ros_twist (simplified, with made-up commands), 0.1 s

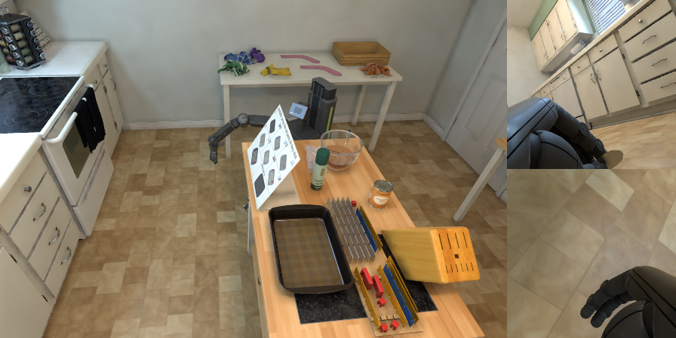R 570 -394 247, -27 -44 -85, 43 74 -52, 30, tips 13 18 105, 20 60 105, 5 61 105, -8 34 55, -18 33 50. L 564 130 156, 78 -10 -62, -60 -43 -68, 0, tips 13 -34 103, 20 -42 105, 6 -43 104, -9 -36 47, -18 -36 43. Base. Camera 1333 1552 1894, -38 -66 -64, -88 48 3

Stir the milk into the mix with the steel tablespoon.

right_twist: {linear: {x: 0.000, y: 0.000, z: 0.000}, angular: {x: 0.00, y: 0.00, z: 0.00}}
right_gripper: {position: 0.030}
right_thumb: {thumb_x: 0.000, thumb_y: 0.000, thumb_z: 0.000}
right_index: {index_x: 0.000, index_y: 0.000, index_z: 0.000}
right_middle: {middle_x: 0.000, middle_y: 0.000, middle_z: 0.000}
right_ring: {ring_x: 0.000, ring_y: 0.000, ring_z: 0.000}
right_little: {little_x: 0.000, little_y: 0.000, little_z: 0.000}
left_twist: {linear: {x: -0.005, y: -0.002, z: 0.106}, angular: {x: -0.67, y: -0.04, z: 0.04}}
left_gripper: {position: 0.000}
left_thumb: {thumb_x: 0.000, thumb_y: 0.000, thumb_z: 0.000}
left_index: {index_x: 0.000, index_y: 0.000, index_z: 0.000}
left_middle: {middle_x: 0.000, middle_y: 0.000, middle_z: 0.000}
left_ring: {ring_x: 0.000, ring_y: 0.000, ring_z: 0.000}
left_little: {little_x: 0.000, little_y: 0.000, little_z: 0.000}
cmd_vel: {linear: {x: 0.000, y: 0.000}, angular: {z: 0.00}}
